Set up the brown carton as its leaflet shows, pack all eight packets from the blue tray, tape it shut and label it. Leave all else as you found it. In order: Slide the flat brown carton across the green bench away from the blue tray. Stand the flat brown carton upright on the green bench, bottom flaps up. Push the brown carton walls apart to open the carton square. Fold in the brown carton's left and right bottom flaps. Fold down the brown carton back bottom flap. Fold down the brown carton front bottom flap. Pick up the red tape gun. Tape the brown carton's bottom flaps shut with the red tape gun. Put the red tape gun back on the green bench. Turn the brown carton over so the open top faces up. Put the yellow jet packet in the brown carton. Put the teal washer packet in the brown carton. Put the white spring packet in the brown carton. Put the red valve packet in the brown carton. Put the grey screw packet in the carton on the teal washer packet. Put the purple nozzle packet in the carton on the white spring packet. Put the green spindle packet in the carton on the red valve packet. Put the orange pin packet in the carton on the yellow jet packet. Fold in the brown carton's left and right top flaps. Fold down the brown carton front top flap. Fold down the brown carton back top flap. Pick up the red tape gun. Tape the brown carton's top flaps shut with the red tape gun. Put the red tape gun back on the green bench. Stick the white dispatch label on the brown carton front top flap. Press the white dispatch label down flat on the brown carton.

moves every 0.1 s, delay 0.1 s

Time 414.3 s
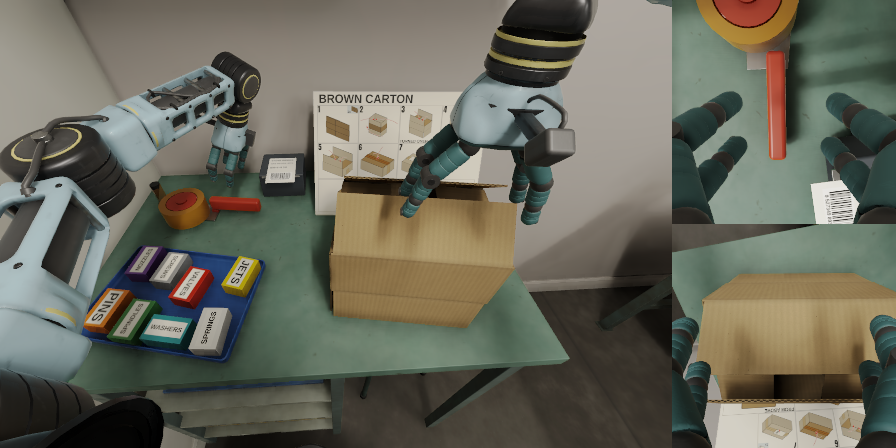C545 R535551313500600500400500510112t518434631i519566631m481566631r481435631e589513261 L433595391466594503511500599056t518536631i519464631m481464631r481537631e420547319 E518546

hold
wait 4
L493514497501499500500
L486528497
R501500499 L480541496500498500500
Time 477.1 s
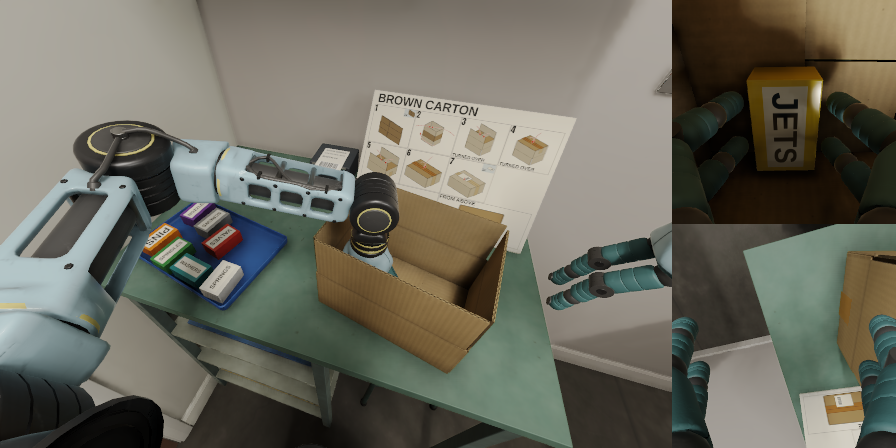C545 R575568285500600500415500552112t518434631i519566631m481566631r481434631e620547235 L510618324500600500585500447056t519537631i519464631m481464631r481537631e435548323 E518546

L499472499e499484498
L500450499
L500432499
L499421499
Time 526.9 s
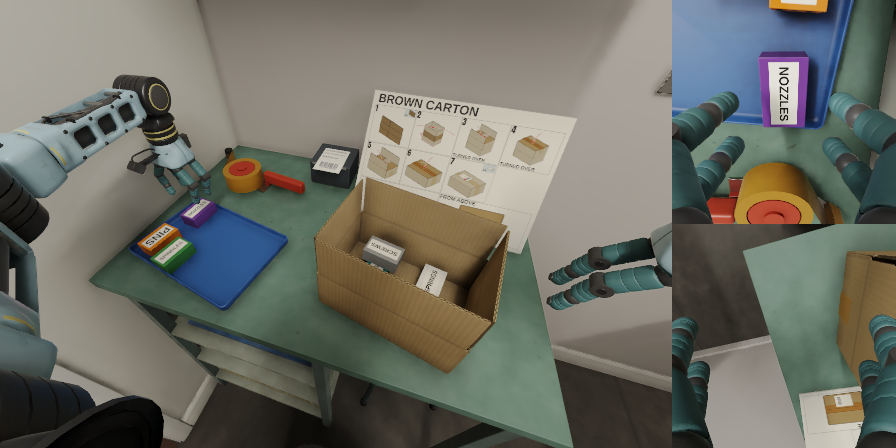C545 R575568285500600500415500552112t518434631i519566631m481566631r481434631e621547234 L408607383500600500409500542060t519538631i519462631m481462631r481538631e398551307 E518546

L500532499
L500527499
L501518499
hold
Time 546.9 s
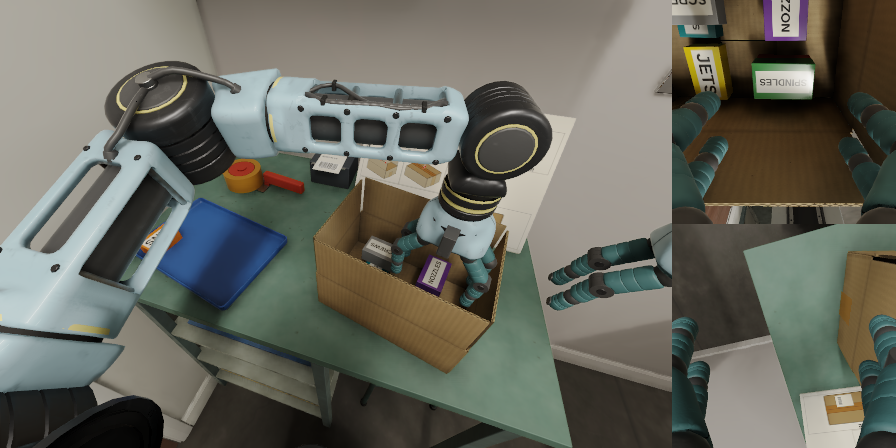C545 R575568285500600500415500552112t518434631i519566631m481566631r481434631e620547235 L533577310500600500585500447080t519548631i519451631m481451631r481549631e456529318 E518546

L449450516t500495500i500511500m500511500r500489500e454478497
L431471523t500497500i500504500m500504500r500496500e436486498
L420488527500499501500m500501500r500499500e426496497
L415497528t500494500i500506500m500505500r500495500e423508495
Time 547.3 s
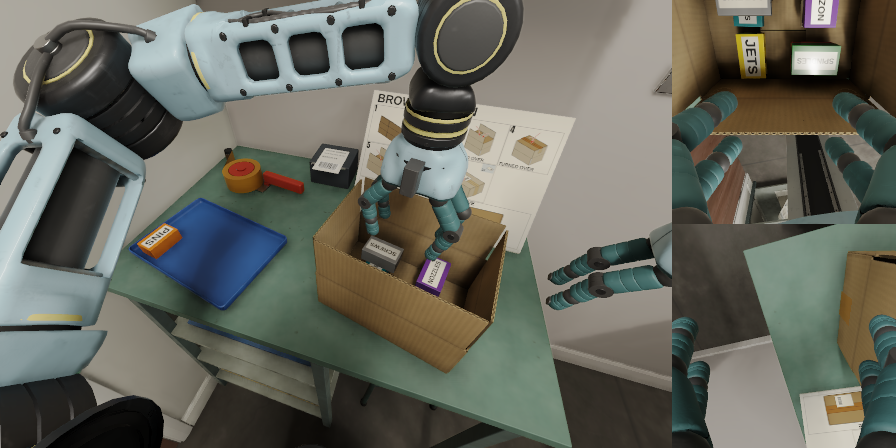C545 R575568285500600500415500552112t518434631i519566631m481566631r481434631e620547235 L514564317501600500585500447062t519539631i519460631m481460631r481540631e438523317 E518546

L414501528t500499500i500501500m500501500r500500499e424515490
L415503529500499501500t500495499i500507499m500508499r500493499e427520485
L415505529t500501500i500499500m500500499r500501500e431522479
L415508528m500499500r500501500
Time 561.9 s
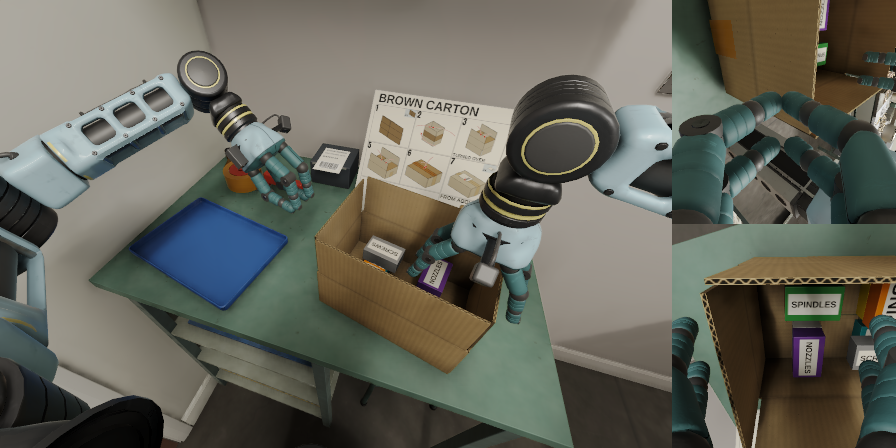C545 R542581305500600500415500553112t518434631i519566631m481566631r481434631e605537262 L482575342561569462559428463000t519505632i519492632m481491631r481507631e398554307 E518546

R502506500 L517522490m500505500
R499505502 L518519489t500496498i500506497m500503498r500496498
R493503505 L518512488i500507497m500504498r500495498
R486503508 L520506487
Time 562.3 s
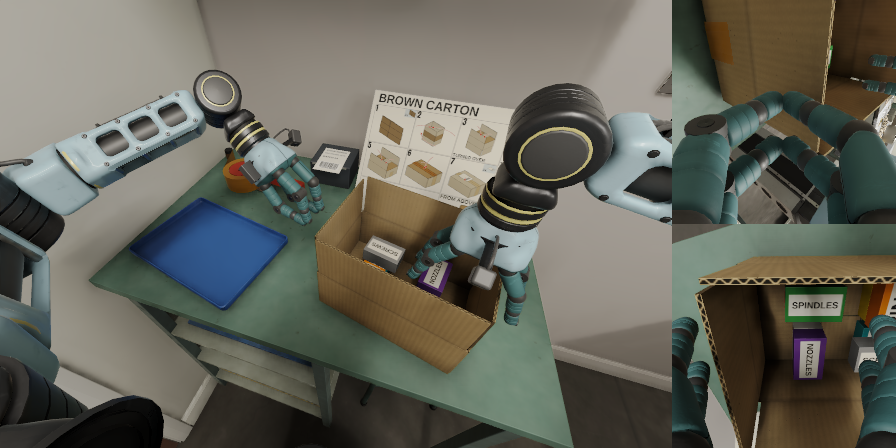C545 R542583305500600500415500553112t518434631i519566631m481566631r481434631e604538263 L487582339561569462559428463000t519505632i519493632m481492631r481506631e399556308 E518546

R480504511 L523503485t500495498i500508497m500505498r500494498e507497506
R478507512 L526504483e509499507
R479510512 L527507482e509499507
R481513510t501502500 L527512482t500497498i500507497m500504498e510505507
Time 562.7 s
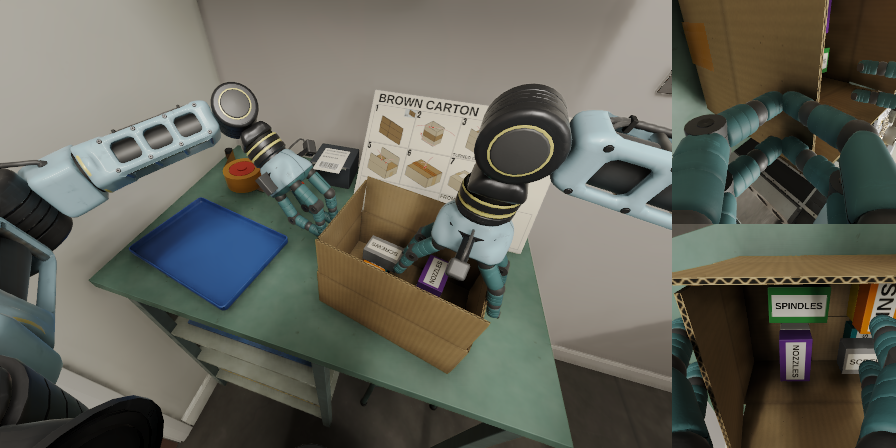C545 R536584309500600500415500553112t518432631i519566631m481566631r481433631e598538268 L494583335561570462559428463000t519504631i519493632m481492631r481505631e401555309 E518546

R485515508r500501500 L526518483i500507497e509508506
R489514506t501504501 L523523484e509508506
R492513504r500503501 L520525486i500506497
R494511503t500505502r500504501 L516524489t500495498i500508496m500507497r500493496
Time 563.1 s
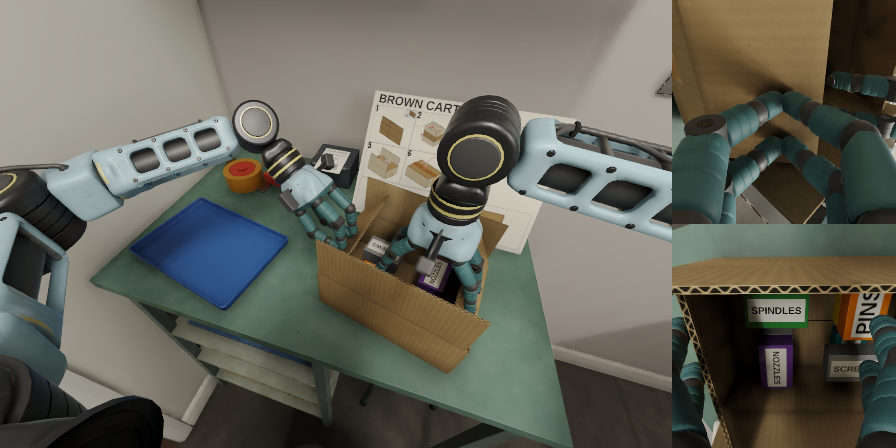C545 R531588312501600499415501553112t519431630i519566631m481566631r481432630e595539272 L502589330561569462559428463000t519506631i519494631m481492631r481504631e404557311 E518546

R496511502t500505502r500504501 L512521491t500491496i500513494m500513494r500488493
R496512502 L509517493t500488494i500517491m500516492r500484491
R494515503t500505502r500503501 L506512495
R493518504t499504502 L504508497t500488495
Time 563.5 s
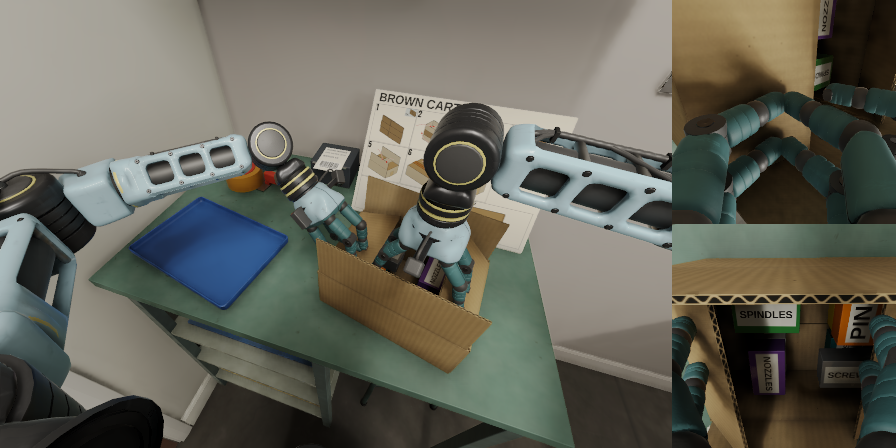C545 R529591313501600499415501553112t519434631i519566631m481566631r481434631e593540273 L506595328561569462559428463000t519505631i519495631m481493630r481504631e405559312 E518546

R493521504 L502504498
R494522504r500501501e496507504 L501501499t500491496i500514494m500512495r500488494
R496522502t500502501 L500497499t500497499i500505498m500503499r500497498
R498518501t500501501 L500496500i500504498m500503499
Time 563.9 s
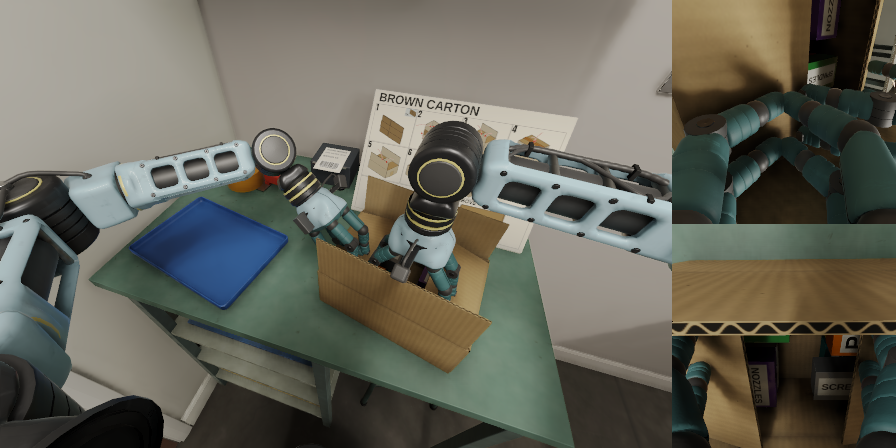C545 R526597315501600499415501553112t519436632i519566632m481565632r481435631e591543275 L506596327561569462559428463000t519505631i519494631m481493630r481504631e405559312 E518546

R499513501i500501499 L499496500t500498498m500503498r500497498
R499507500t499500500m500502499
hold
Ri500503499m500503499r500501501
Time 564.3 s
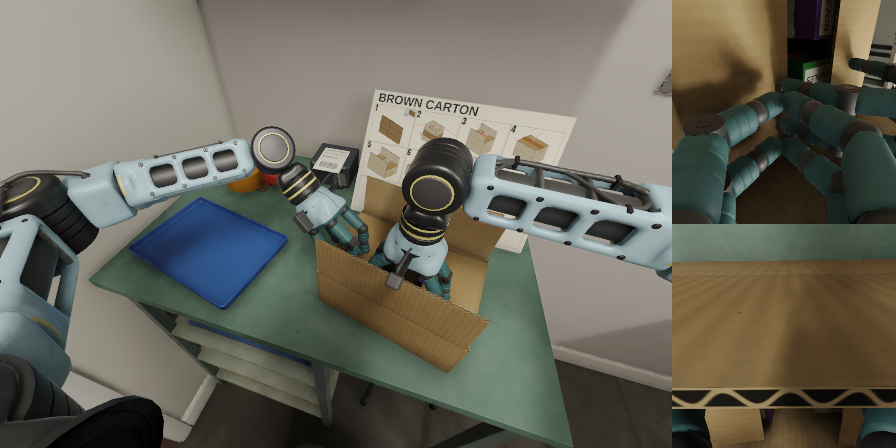C545 R526600315500600500415500553112t519435632i519564632m481564632r481434631e591544275 L506595328561569462559428463000t519506631i519493631m481492630r481505631e405559312 E518546

Lm500503499
Rt500501500i500503499m500504499 Li500504498
Rm500504498r500501500
Ri500502499m500504498 Lt500498499
Rt499500500m500504498 L500500500
Rm500504498
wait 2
Rr500502501 L494482504501500500500
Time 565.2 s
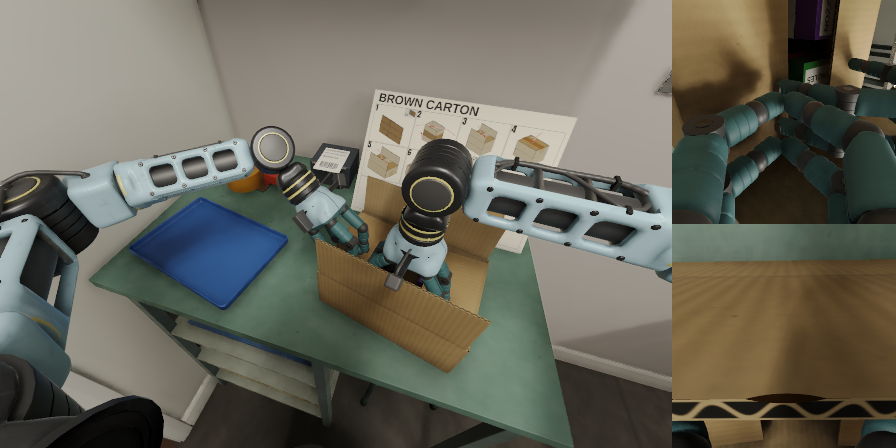C545 R526600315500600500415500553112t518434631i519566631m481568630r481433631e591544275 L506595328561569462559428463000t519506630i519494631m481492630r481505630e405559312 E518546

Rm500501500 L490464510504503499500t500498499i500503498m500503499r500497499
Rt500501500m500498501 L491449522516511494500t500506501i500495500m500496500r500505500
L498446532529520489500t500520501i500480501m500482501r500520501
Rm500497501r500503501 L506449540540527485500t500529501i500471501m500474501r500529501
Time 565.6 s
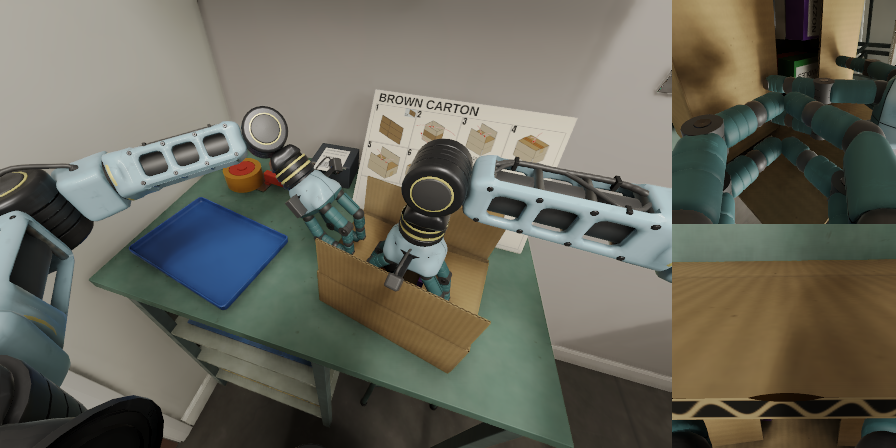C545 R526600315500600500415500553112t518434631i519566631m481568630r481433631e591544275 L503584332561571465554430454002t519510631i519491631m481490630r481507631e406555313 E518546

Rm500497501 L513455544545530483500t500523500m500478500r500525500
L523463545547532482500t500512499i500486499e527492515
Rm500497501 L534470546547532482500t500503499r500506499e533495516
L546479545546531482500m500498500e541497518
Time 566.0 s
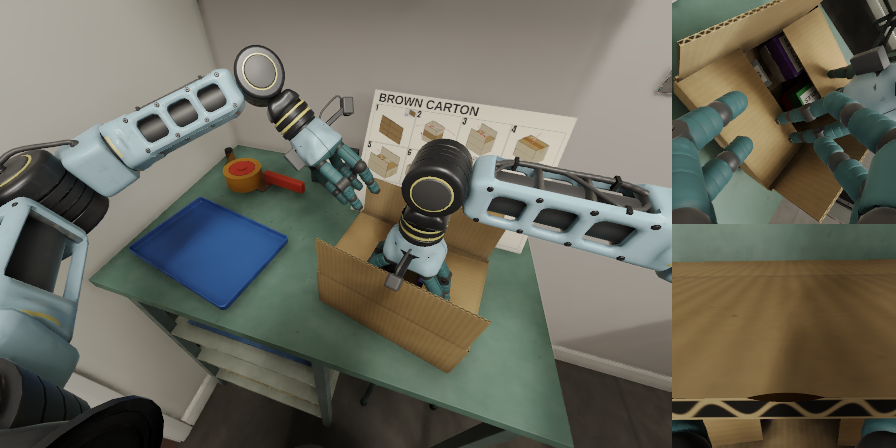C545 R526600315500600500415500553112t518434631i519566631m481567630r481433631e591544275 L508570347566572479519457412054t519536631i519465632m481466631r481534631e414552317 E518546

Rt500500501m500497502 L554488544544529483500i500500499
L559493543542527483500i500501500
L559499540539525485500t500499500
Rt500501500r500503501 L546512530531519488500m500501500
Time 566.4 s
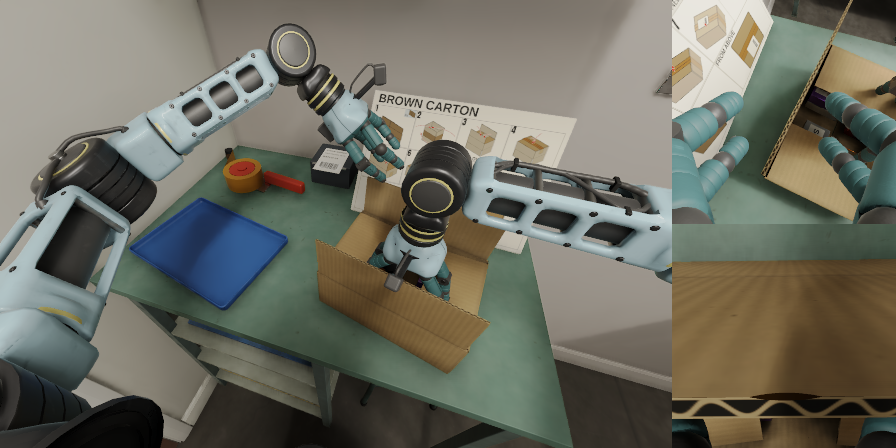C545 R526601315500600500415500553112t519434631i519566631m481567631r481433631e591544275 L525566362574566489482503402054t519535631i519465631m481465631r481535631e430553322 E518546

L530524517521513492500i500501500r500499500
L511524502512506495500
R500502499m500497501r500503501 L498516490
L489507481
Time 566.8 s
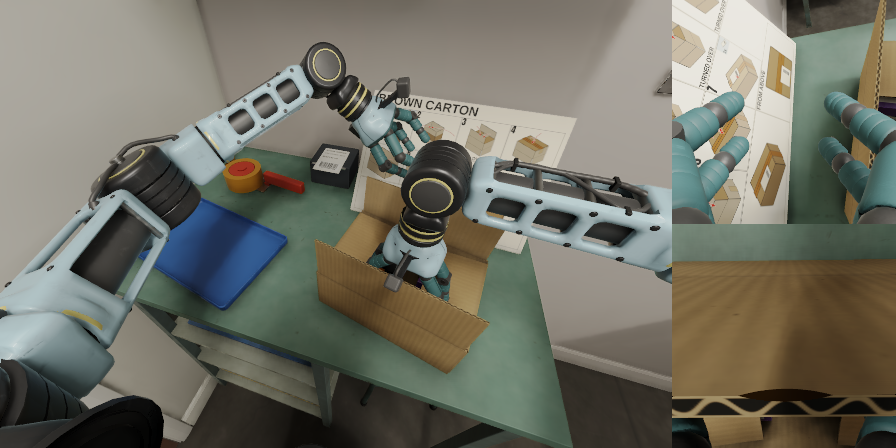C545 R525601315500600500415500553112t519434631i519566631m481567631r481434631e591544275 L534572367578562492469528409053t519535631i519466631m481466631r481534631e434558323 E518546

L486503476e472502495
L485505475e474503495
Ri500501500 L486507475e476505494
Rm500497500 L487512476r500503500e477507493
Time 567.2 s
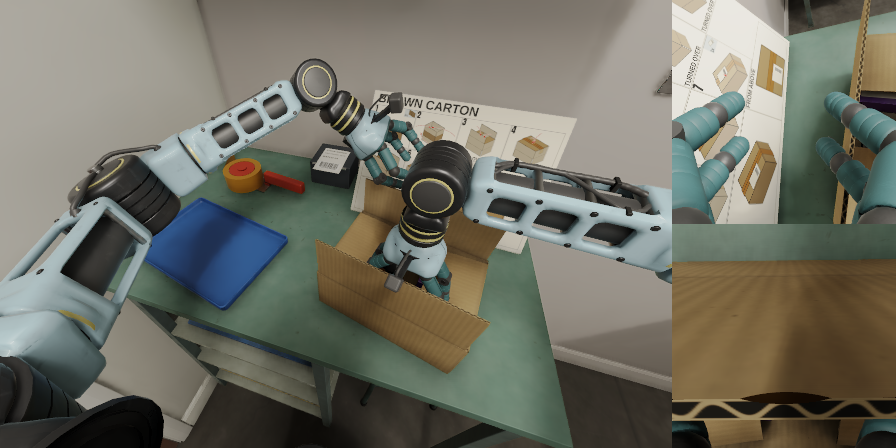C545 R526600315500600500415500553112t519434631i519567631m481567631r481434631e591544275 L530573361579561494470529409053t519535631i519466631m481466631r481531631e425559321 E518546

L487515477
L488520479r500508501
Rm500497501 L490525482498501501500r500510501
Rr500503501 L495530486493501504500r500510502
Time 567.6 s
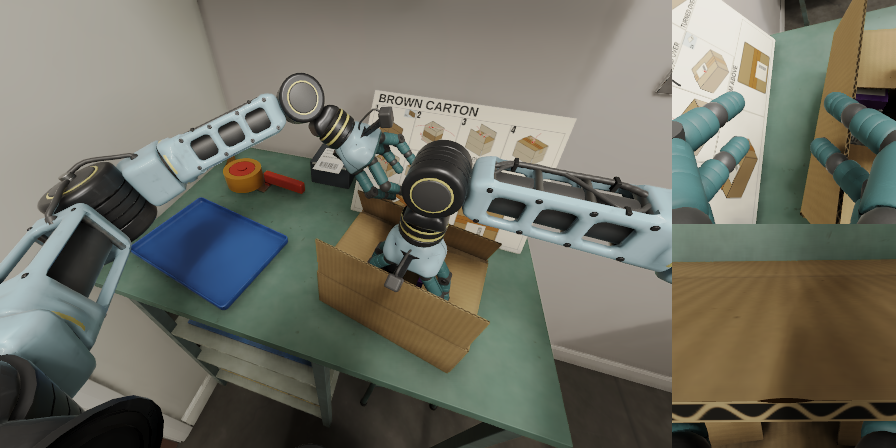C545 R526600315500600500415500553112t519434631i519567631m481565631r481434631e591544276 L526577354579562494470529409053t519535631i519466631m481466631r481530630e418561319 E518546

L501532489486501508500r500509501
L507533492480500512500r500507501
L511534495476500515500
Rm500499501 L513533497476500515500
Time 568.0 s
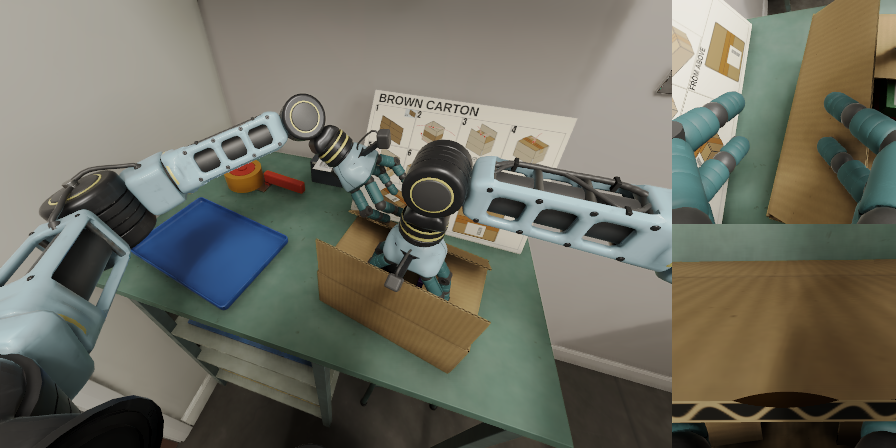C545 R526600315500600500415500553112t519434631i519567631m481565631r481434631e591544275 L526586350573566483468511406053t519535631i519466631m481466631r481533631e424563320 E518546

Ri500501500 L513530498477500514500
Ri500500501r500504502 L511526497482500512500
Ri500499500 L508520497487500509500
Ri500500499 L505513497
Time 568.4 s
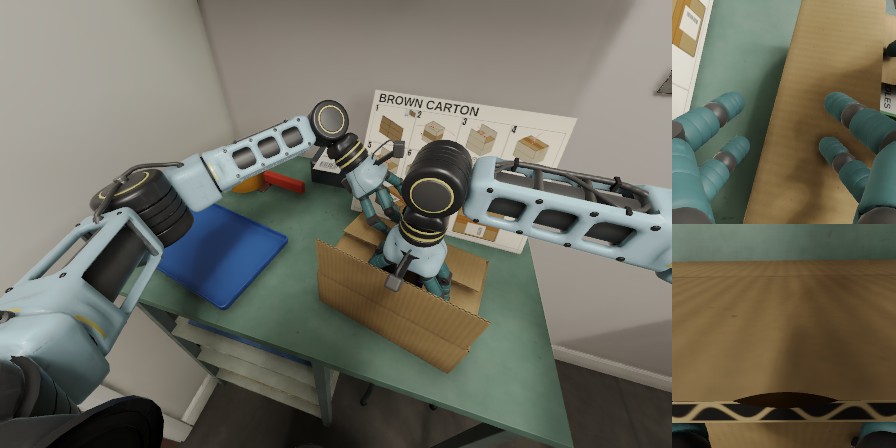C545 R526600315500600500415500553112t519434631i519566632m481565631r481434631e591544275 L529595349562570465468483407053t519535631i519466631m481466631r481536631e435564322 E518546

Ri500500499m500499500
Rm500500501 Lr500502500
Rm500500501 L501503498r500501500
Rm500500501 Lr500500501
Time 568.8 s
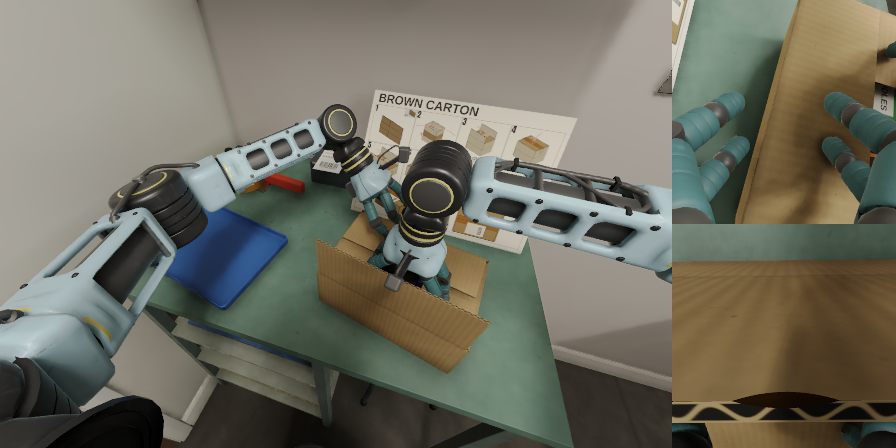C545 R526600315500600500415500553112t519434631i519566631m481565632r481434631e591544275 L529597349560571462468478408053t519535631i519466631m481466631r481538631e437564322 E518546

Rm500500499 Lr500499501
Rm500500499
Lr500498500
R501493499r500504501
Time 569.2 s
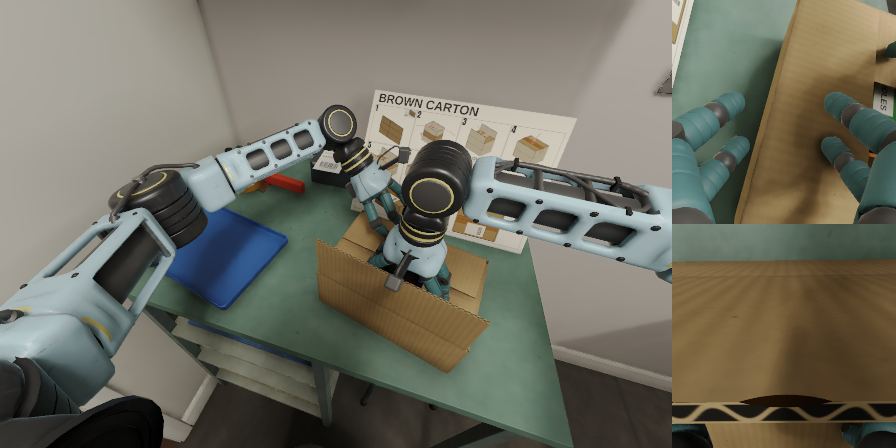C545 R526600315500600500415500553112t519434631i519566631m481566631r481434631e591544275 L529597349560571462468478408053t519535631i519466631m481466631r481537631e437564322 E518546

R501478499 Lr500497500
R500459500
R500442500t499500500r500502500 Lr500496500
R497433495r500498499
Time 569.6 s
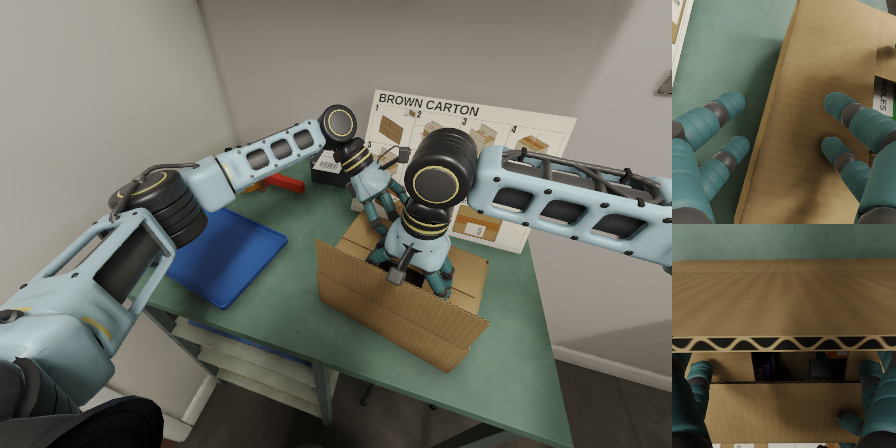C545 R526593315500600500415500553112t519434631i519566631m481566631r481437632e590540275 L529597349560571462468478408053t519535631i519466631m481466631r481537631e437564322 E518546

R492433488t500499500r500497499e490468497 Lr500495500
R482446477t501500500 Lr500494500
R471466465
R464487457r500499500 Lr500493500
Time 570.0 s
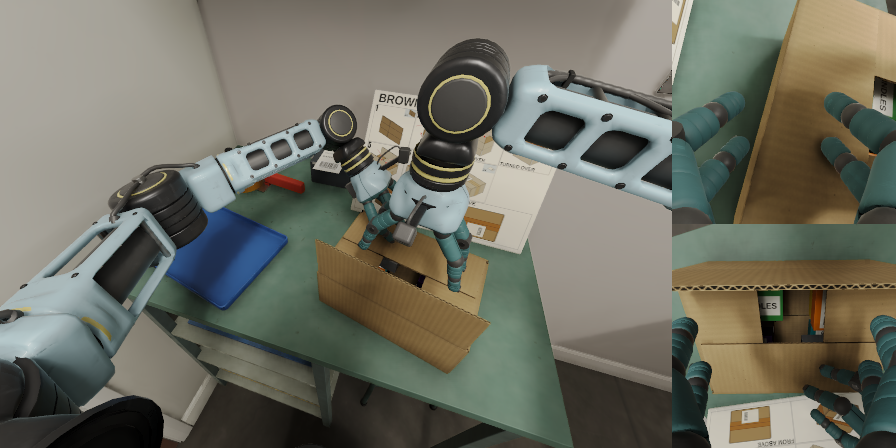C545 R522573311500600500415499553112t519434631i519566631m481566631r481435631e587531274 L529597349560571462468478408053t519535631i519466631m481466631r481537631e437564322 E518546

R464504456
R471517464
R482529478 Lr500493500
R494530492e499510504 Lr500492500
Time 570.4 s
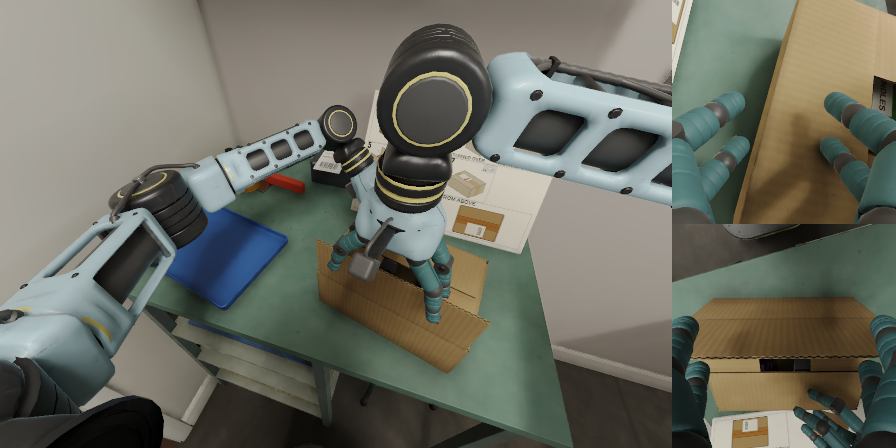C545 R511574299500600501415500553112t519434631i519566631m481566631r481434631e583530276 L529597349560571462468478408053t519535631i519466631m481466631r481536631e437565322 E518546

R504522505
R510512515
R514508521 Lr500491500
R516510524
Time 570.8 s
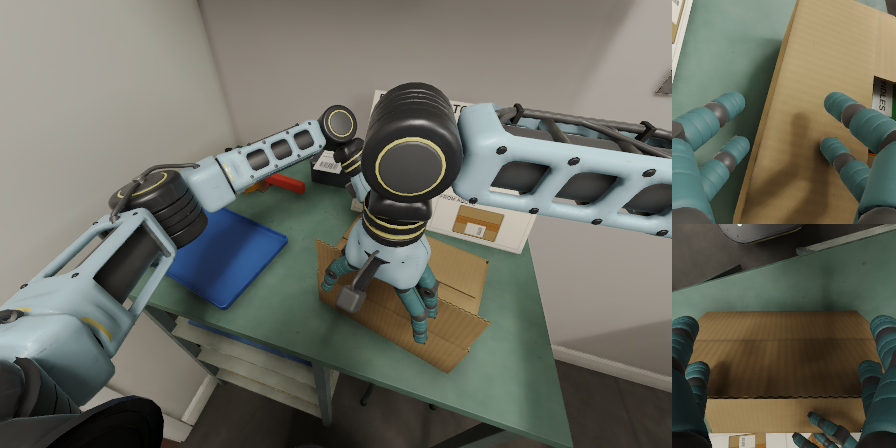C545 R512581300500600500415500553112t519434631i519566631m481566631r481434631e584533276 L529597349560571462468477408053t519535631i519466631m481466631r481536631e437564322 E518546

R516514524 Lr500490500
R515518522
R514523520
R513526518
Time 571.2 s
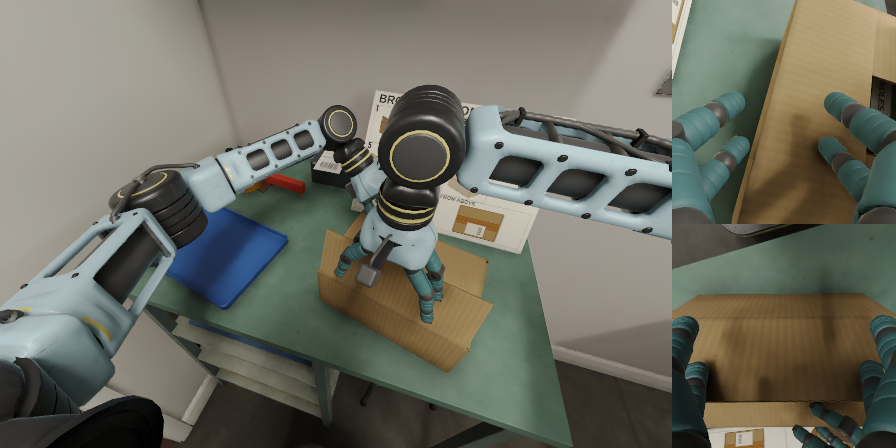C545 R516584308500600500415500553112t519434631i519566631m481567631r481432630e587536277 L530597349560571462468478408053t519535631i519466631m481466631r481534631e437565323 E518546

R512527516
R510529514r500503501 Lr500491499
R508532511e503513501
R506530508m500497502r500504502e502511501 Lr500490499
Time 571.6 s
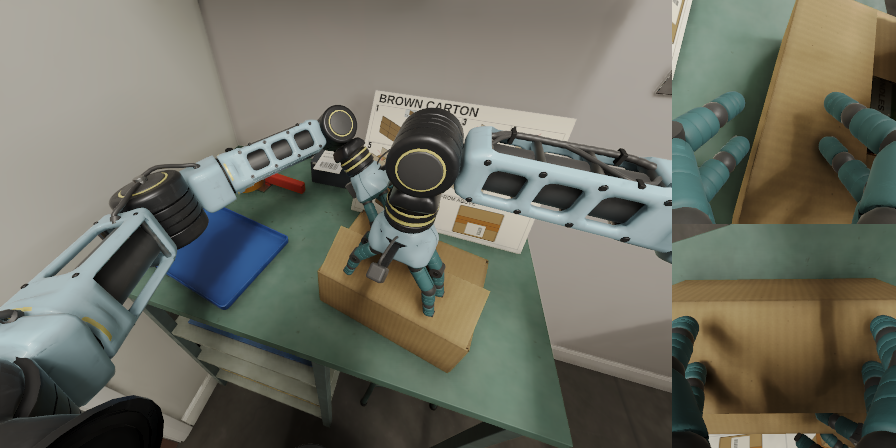C545 R520592313500600500415500553112t519434631i519566631m481568630r481431630e587541277 L529597349560571462468477408053t519535631i519466631m481466631r481535632e437565323 E518546

Rr500505502
R502511501m500496502 Lr500489499
Rr500505502
Rm500496502r500505502 Lr500489499
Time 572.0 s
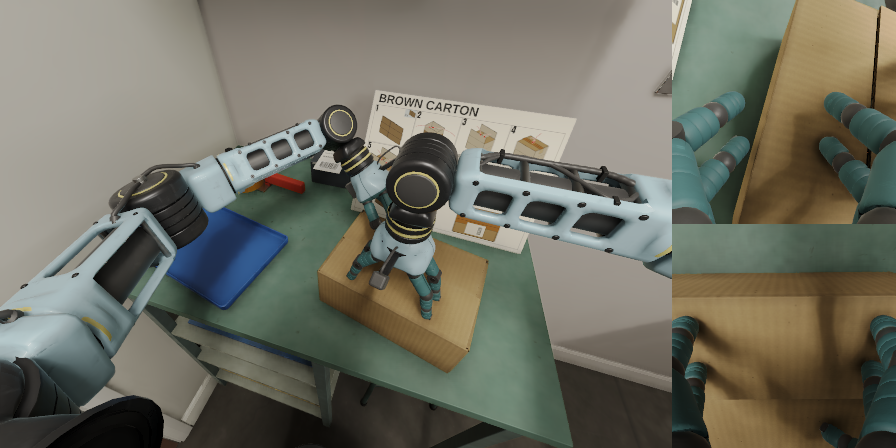C545 R521598315500600500415500553112t519434631i519566631m481568631r481432630e588542277 L529597349560571462468477408053t519535631i519466631m481466631r481535631e437564323 E518546

Rm500495502r500506502
Rt499500500i500499501 Lr500489499
hold
Rm500494501r500506502 Lr500488498
hold
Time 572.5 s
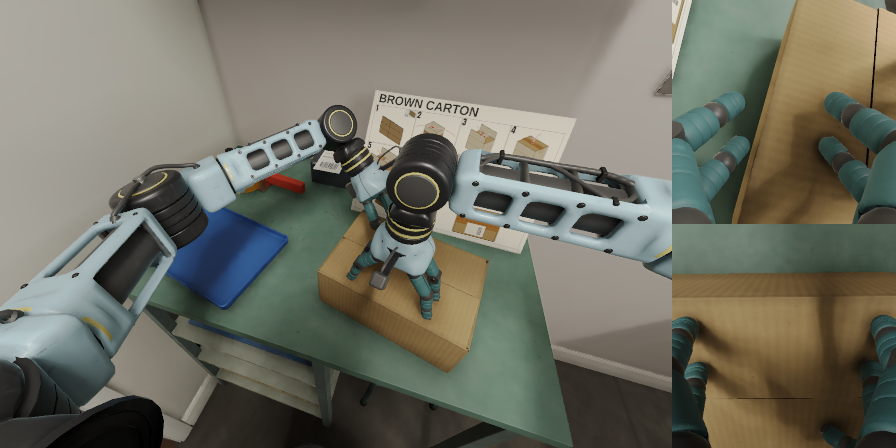C545 R521598315500600500415500553112t518434631i519567631m481567631r481433631e588542277 L530597349560571462468477408053t519535631i519466631m481466631r481534631e437565323 E518546

R501501499 L502501501
R499492497 L503494504
R497482494m500495502 L504485506r500489499
R495475490r500506502 L506479509
R493471486r500506503 L506475511r500495500
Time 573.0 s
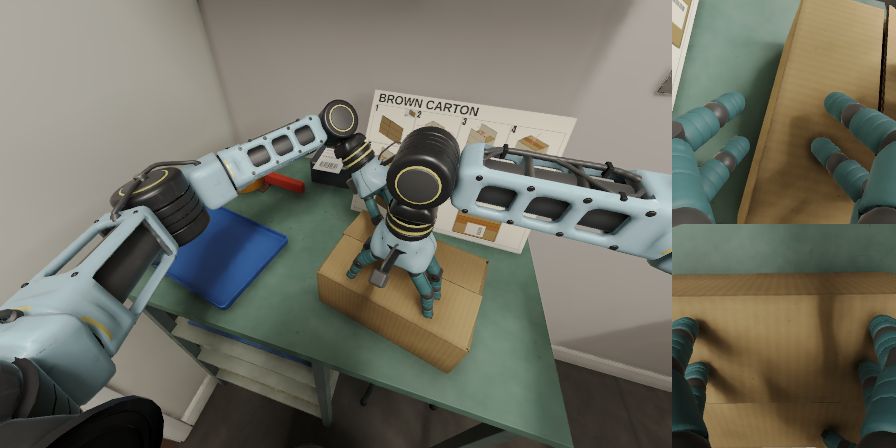C545 R520594313500600500415500553112t518434631i519566631m481565631r481434631e587540276 L530593350560571462468478408053t519535631i519466631m481466631r481527630e438563322 E518546

R496464484 L502467514r500499500e517481503
R501456483m500498501 L495457516r500503501e514474503
R506450483m500502500r500501500 L489449517r500508501
R507450483m500504499r500496498 L485448517502501500500t500501500i500498500m500498500r500510501
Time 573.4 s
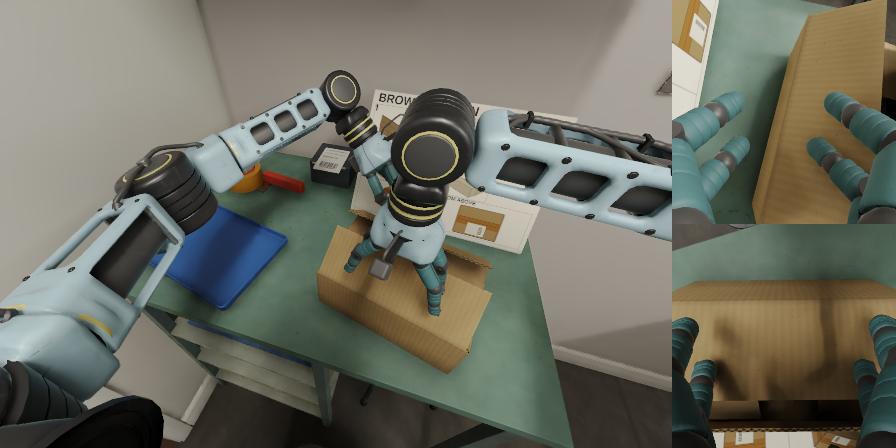C545 R520581308500600500415499553112t518434631i519566631m481562632r481439633e588534274 L529581355560571463468478408053t519535631i519466631m481466631r481527631e442555323 E518546

R505463487t501500500r500495498 L480453510508509500500r500509500
R503480492 L475460503516517501500
L469464496523525501500
L464464494527528502500r500501500
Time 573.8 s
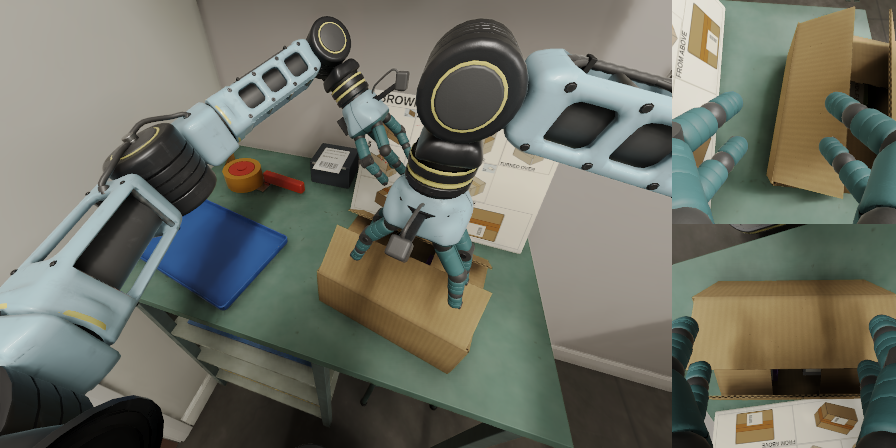C545 R521572305500600500415500553112t519434631i519566631m481565632r481435632e589531273 L522567358554576465455491411055t519535631i519464631m481464631r481536631e443547323 E518546

L461462492528530502500
L459460491528529501500
L462463491525526501500e477478494
L467469493521522500500
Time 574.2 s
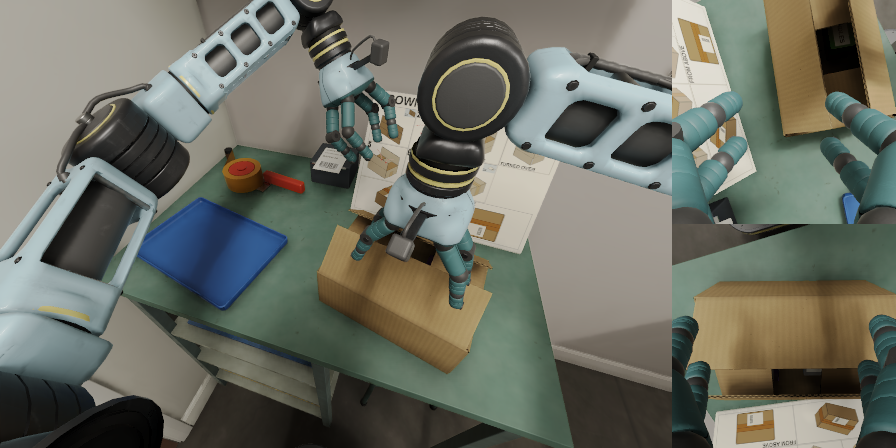C545 R521572305500600500415500553112t519434631i519566631m481565632r481434631e589531273 L509555356544586475430515431055t519535631i519464631m481464631r481536631e435540322 E518546

L478480495514514500500
L489489497
hold
L500499498500501501500
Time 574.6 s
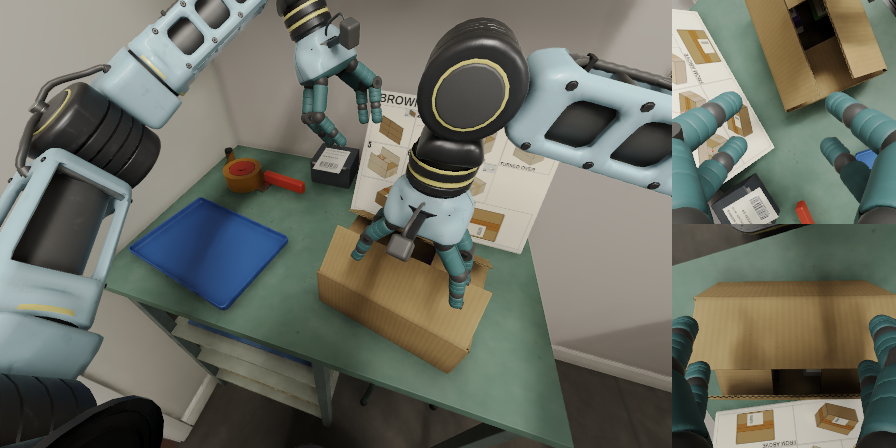C545 R521572305500600500415500553112t519434631i519566631m481565632r481434631e589531273 L503550356541589480422523442055t519535631i519464631m481464631r481536631e432537321 E518546

hold
hold
hold
hold
hold
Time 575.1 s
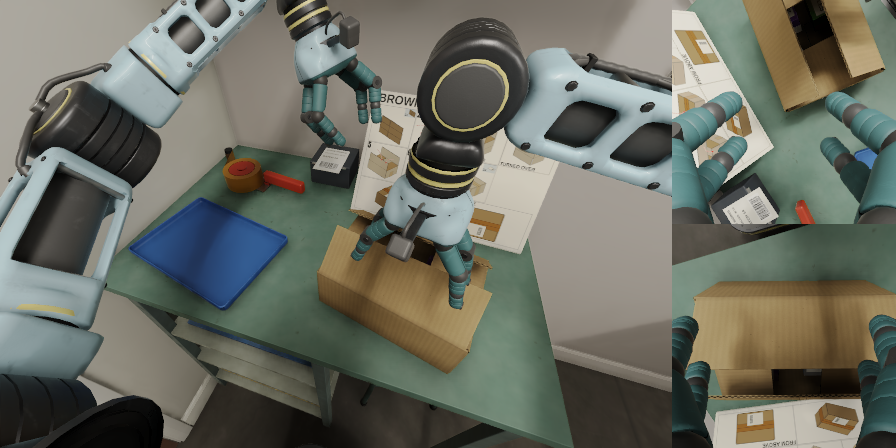C545 R521572305500600500415500553112t519434631i519566631m481565632r481434631e589531273 L503550356541589479421523443055t519535631i519464631m481464631r481536631e432537321 E518546

L501499498
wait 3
B500501499
B499506491
B498516476
R499499499 B497529459
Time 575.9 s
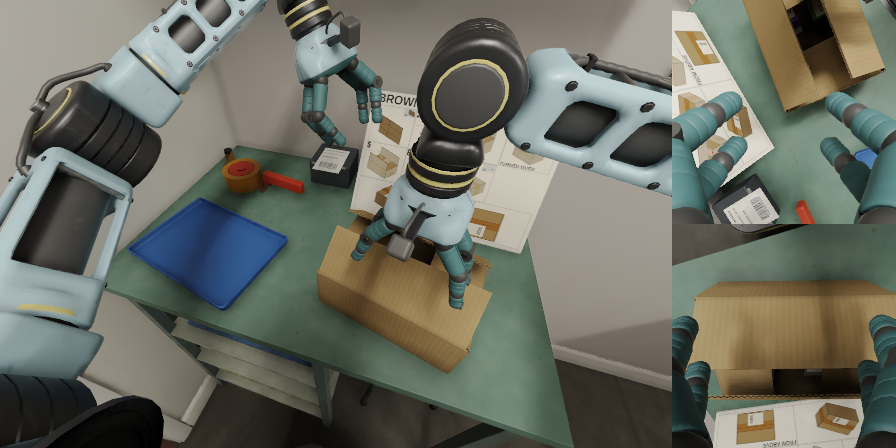C545 R521572305500600500415500553112t519434631i519566631m481565632r481434631e588531272 L503550355540589480421522443055t519535631i519464631m481464631r481536631e431537322 E518546

B496539444
B495546434
B496550429
B496550429
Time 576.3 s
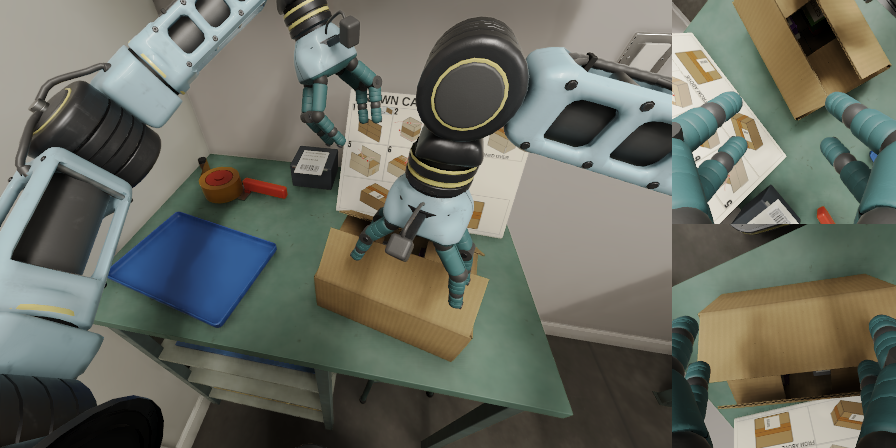C545 R521571305500600500415500553112t519434631i519566631m481565632r481434631e588531271 L503550356541589480421523443055t519535631i519464631m481464631r481536631e432537323 E518546

B496546434
B496538444
B497529457
B498518474
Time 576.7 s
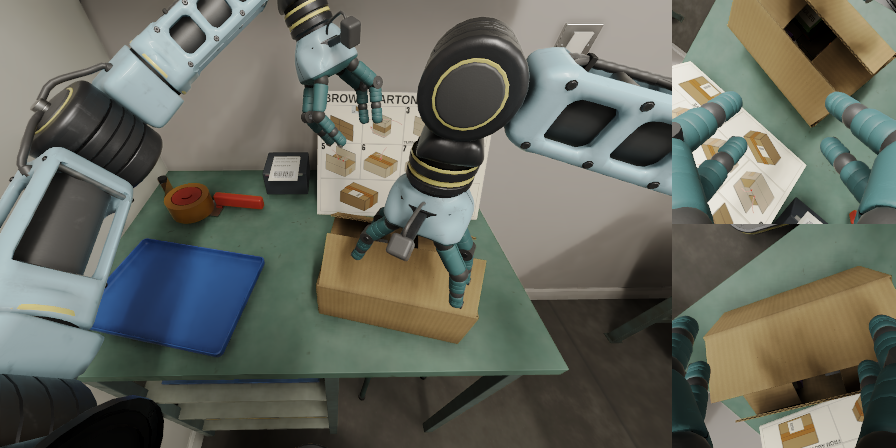C545 R521572305500600500415500553112t519434631i519566631m481565632r481434631e589531271 L504550356541589479421523443055t519535631i519464631m481464631r481536631e433537321 E518546

hold
hold
hold
hold
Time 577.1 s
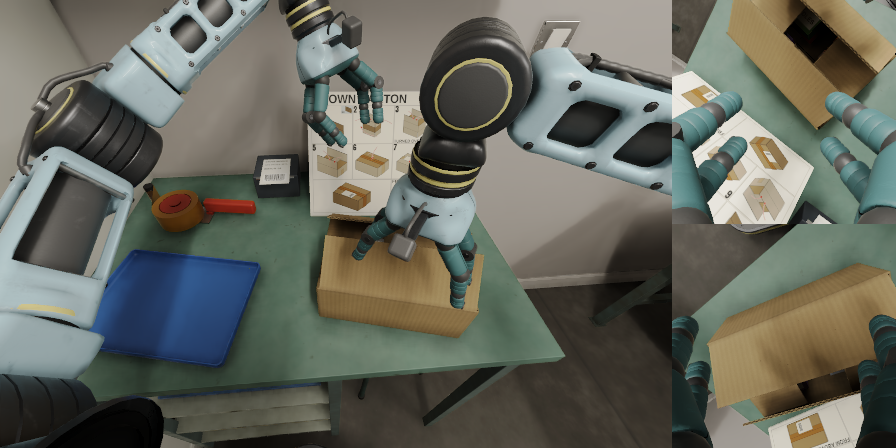C545 R521572305500600500415500553112t519434631i519566631m481565632r481434631e589531273 L504550355540589479421523443055t519535631i519464631m481464631r481536631e432537321 E518546

hold
L487506503505508501500
L476513508511517503500
L463522514517527504500
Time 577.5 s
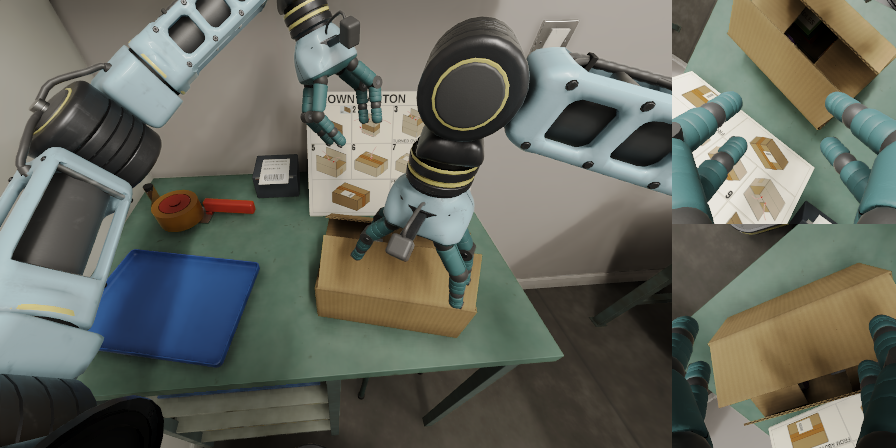C545 R521572305500600500415500553112t519434631i519566631m481565632r481434631e589531273 L502551356539590480419524446055t519535631i519464631m481464631r481536631e431538321 E518546

L455526517520533506500
L450529519520537507500
L449529519520539509500
L449530519517540510500e480508495
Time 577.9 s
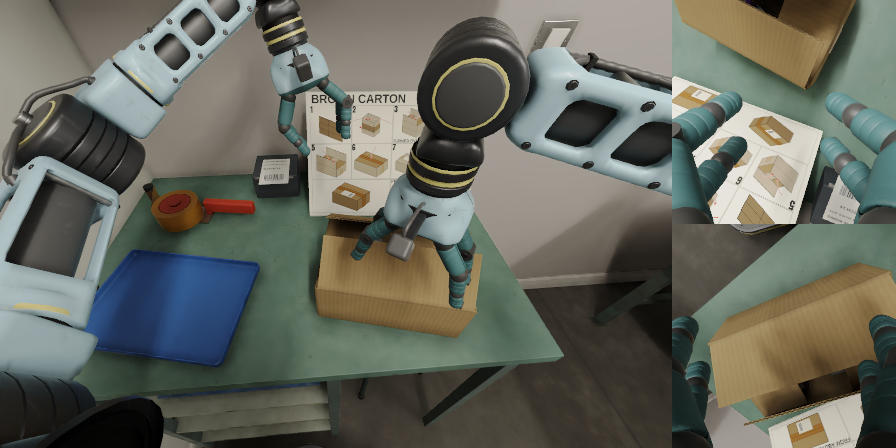C545 R521572305500600500415500553112t519434631i519566631m481565632r481434631e589531273 L487559362528595488405526484055t519535631i519464631m481464631r481536631e423541319 E518546

L450529519515541511500e481506494
L450529519513541512500e483505495
L450528519511542513500
L450529519509542514500
